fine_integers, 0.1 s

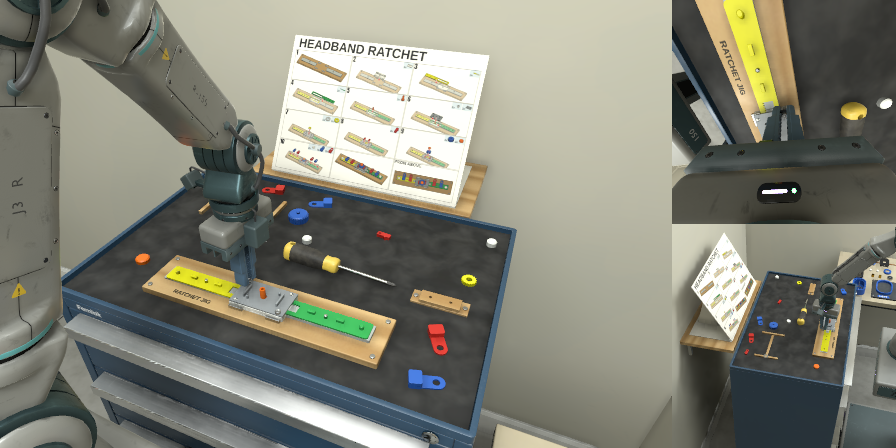R 426 11 37, 1 0 -100, 100 -7 1, 8. Base. Camera -39 -368 538, 74 35 -57, 43 -90 0
42576,1102,3747,22994,21339,63,768,0,0,0

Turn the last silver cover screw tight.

42895,965,3737,27681,14745,44,35,1,0,3
